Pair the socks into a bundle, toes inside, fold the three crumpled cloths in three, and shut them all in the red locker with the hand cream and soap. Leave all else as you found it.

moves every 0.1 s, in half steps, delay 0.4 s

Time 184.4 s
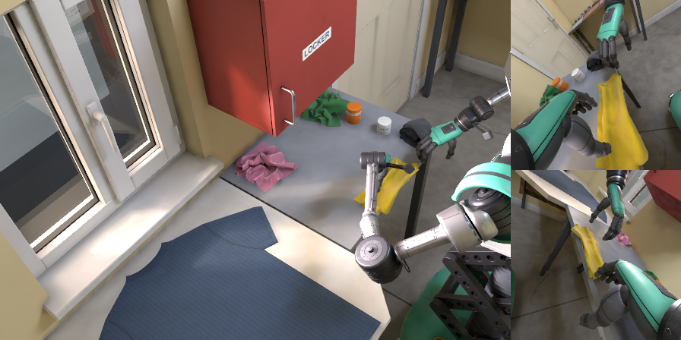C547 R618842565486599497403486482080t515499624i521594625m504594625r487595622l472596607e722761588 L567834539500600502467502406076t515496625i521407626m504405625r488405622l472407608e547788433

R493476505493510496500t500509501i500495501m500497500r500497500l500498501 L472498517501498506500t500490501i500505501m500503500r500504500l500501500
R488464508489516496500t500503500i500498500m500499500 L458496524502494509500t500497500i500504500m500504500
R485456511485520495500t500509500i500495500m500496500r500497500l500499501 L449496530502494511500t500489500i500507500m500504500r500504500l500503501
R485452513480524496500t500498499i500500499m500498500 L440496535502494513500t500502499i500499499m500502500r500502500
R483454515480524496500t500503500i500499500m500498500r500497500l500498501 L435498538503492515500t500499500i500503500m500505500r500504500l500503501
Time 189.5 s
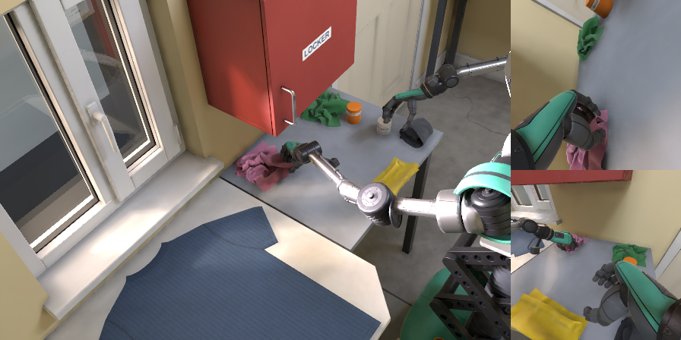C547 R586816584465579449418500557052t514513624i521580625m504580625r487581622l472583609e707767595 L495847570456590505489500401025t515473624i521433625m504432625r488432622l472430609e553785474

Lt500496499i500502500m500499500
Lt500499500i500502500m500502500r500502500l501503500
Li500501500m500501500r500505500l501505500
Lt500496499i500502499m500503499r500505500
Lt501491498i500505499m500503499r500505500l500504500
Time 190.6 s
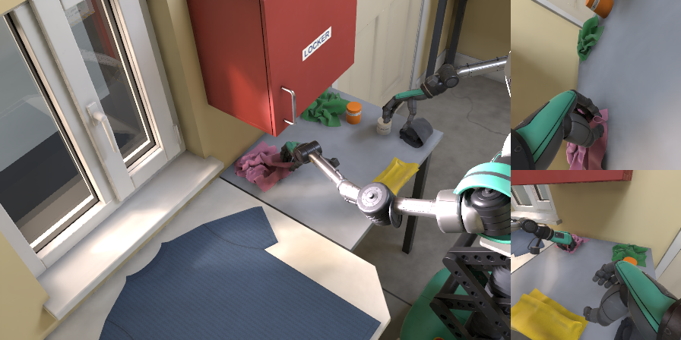C547 R586816584465579449418500557052t514513624i521580625m504580625r487581622l472583609e707767595 L495847570456590505489500401008t516463622i521441624m504438624r488441622l473439609e553785474

Li500501500m500501500r500501500l500501500
Lt500498500i500502500m500502500r500502500l500502500
hold
Li500503500
Lt500497499m500502500r500502500l500502500
Li500503499
Lt500496499i500503499
Lm500501500r500501500l500501500
L500498500i499504499
L505492497500498500500m500501500r500501500
L511486494500496498500t500496499m500502500l500501500
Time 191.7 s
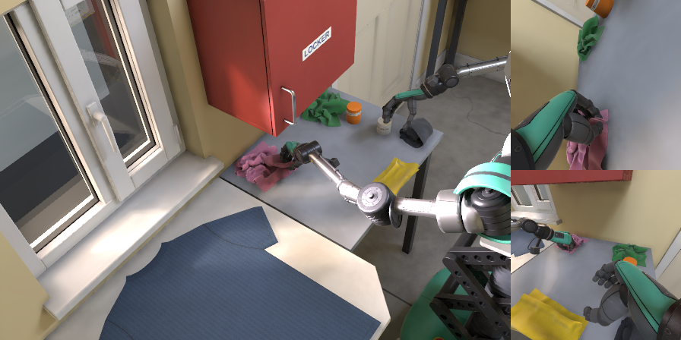C547 R586816584465579449418500557052t514513624i521580625m504580625r487581622l472583609e707767595 L495847570456590505489500401001t516459622i521444625m504443624r488446622l472444609e553785474

L518480489500494498500
L523474488500494498500r500501500
L527468487500492498500t500495498i500505498l500501500
L529466488500490498500
L531464486499490496500r500501500
L531464486499490496500i500505499
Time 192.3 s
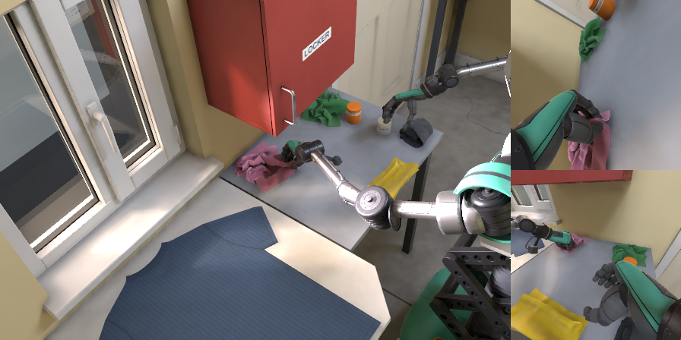C547 R586816584465579449418500557052t514513624i521580625m504580625r487581622l472583609e707767595 L497844569457590504491500400000t516459623i520444625m504444625r488447622l472446609e551785470

L531462486499488494500e489488475
L533462486500486492500
L536460485500484492500
L538458483500484490500
L540456484500484488500m500502499
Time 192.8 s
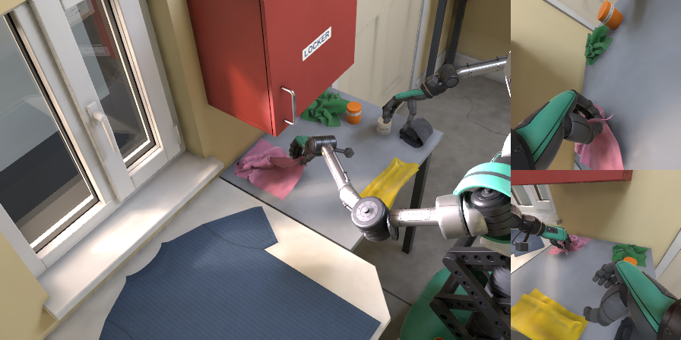C547 R586816584465579449418500557052t514513624i521580625m504580625r487581622l472583609e707767595 L505835565459591500500500400000t516459623i521444625m504444625r488448622l472447609e547784461

L540456484501482486500
L540456486500480488500
L537454487502480488500
L533454488504480491500
L531454488506478491500
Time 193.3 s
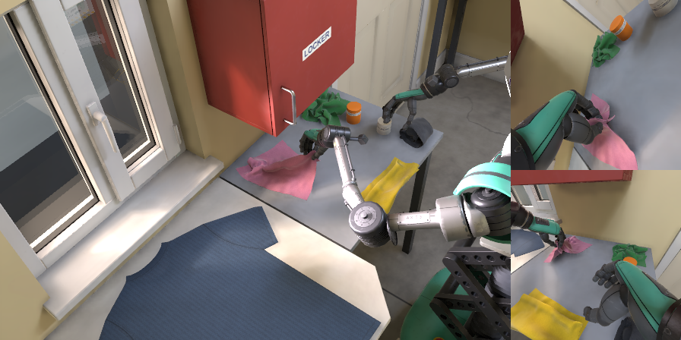C547 R586816584465579449418500557052t514513624i521580625m504580625r487581622l472583609e707767595 L515824561467594495514500401000t515459623i521445625m504444625r488449622l472447609e545782456

L531452488508478491500
L531452488508478491500e495488495
L529450489508476491500e494486499
L526452491508476491500
L524456493509478494500
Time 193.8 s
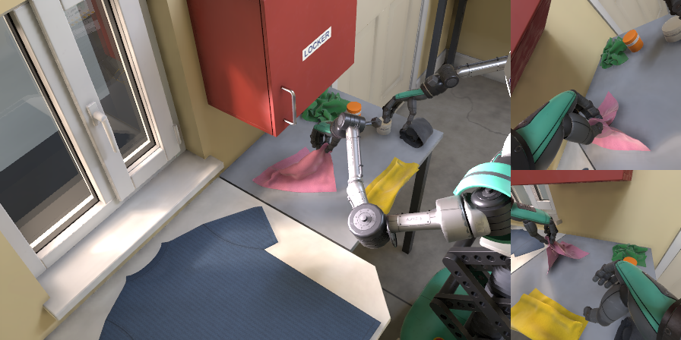C547 R586816584465579449418500557052t514513624i521580625m504580625r487581622l472583609e707767595 L525812557478597494533502406000t515459623i521445625m504445624r488449622l472447609e544780453

L520458494509480496500
L518460493507480495500
L516462493507480495500
L513462495509478496500
L513462495509478498500
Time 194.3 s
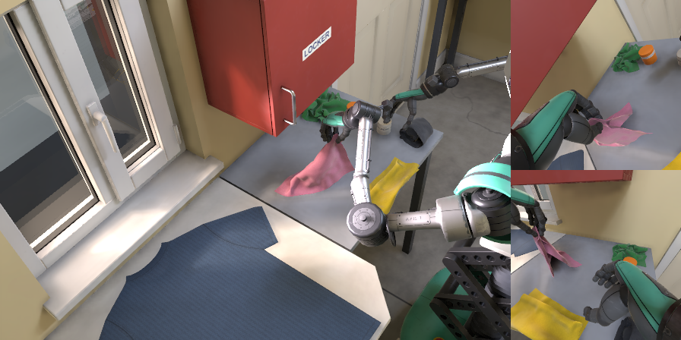C547 R586816584465579449418500557052t514513624i521580625m504580625r487581622l472583609e707767595 L533800555486599499553506415000t515459623i521445625m504445624r488449622l472447609e543778453

L511466496509480498500
L509470496508484500500
L507476497506488499500
L504482499504490499500
L504490499
